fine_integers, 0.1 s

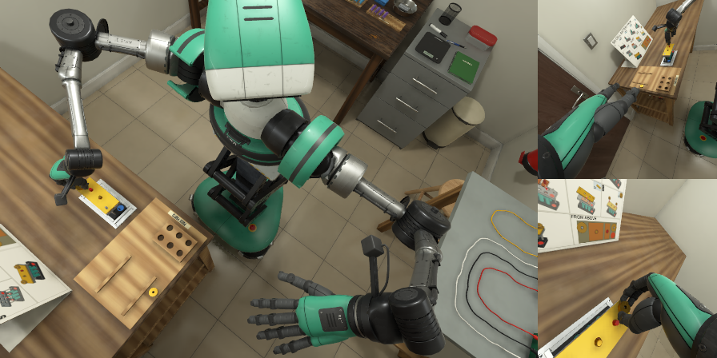R 486 -281 956, -1 2 -100, 46 -89 -2, 16, tips 16 31 124, 24 63 125, 6 62 125, -10 43 56, -22 41 51. L 342 388 1222, -17 -9 -98, -79 61 8, 49, tips 69 -87 87, 34 -146 93, 6 -157 98, -23 -147 95, -49 -123 82. Base. Camera 439 268 1798, -39 -15 -91, -62 77 14
48616,-28142,95633,-30324,-7333,91,1592,1560,3136,12417,2393,6271,12495,612,6186,12478,-1031,4299,5583,-2178,4138,5119,34156,38777,122230,13116,-26408,29,4890,6897,-8747,8670,3385,-14590,9342,569,-15683,9766,-2301,-14675,9509,-4899,-12347,8190,0,0,0

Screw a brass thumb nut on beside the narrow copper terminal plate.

48629,-28188,95446,-31326,644,357,129,1768,5353,11616,2215,5269,12197,552,5196,12079,-1045,4326,5536,-2119,4099,5166,34222,38747,122247,13113,-26406,44,4939,6876,-8817,8683,3388,-14588,9345,508,-15686,9761,-2275,-14787,9309,-4817,-12398,8272,3,5,2
